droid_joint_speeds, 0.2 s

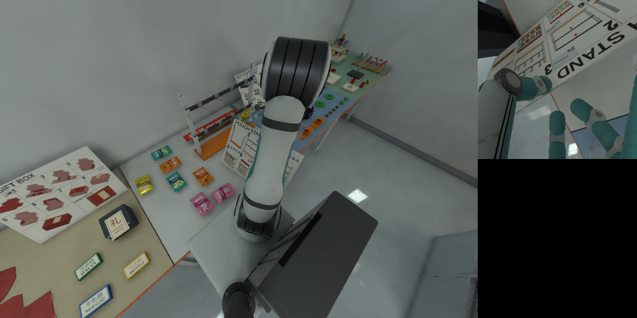R joints 59 17 105 7 72 20, 311 -363 293, -4 27 -96, 14 -95 -28, 30, tips 0 -23 147, 111 -36 131, 13 19 146, -14 19 147, -112 -37 130. Torso joints 708. Base. Camera -6 136 864, 42 -39 -82, -68 -73 0

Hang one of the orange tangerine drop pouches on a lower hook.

[-0.07, 0.05, 0.18, -0.03, -0.25, 0.02, 0.81, 0.000, 0.000, 0.000, 0.006, -0.004, -0.010, 0.000, 0.000, 0.000, 0.000, 0.000, 0.000, 0.000, 0.000, 0.000, 0.000, 0.000, 0.000, 0.00]
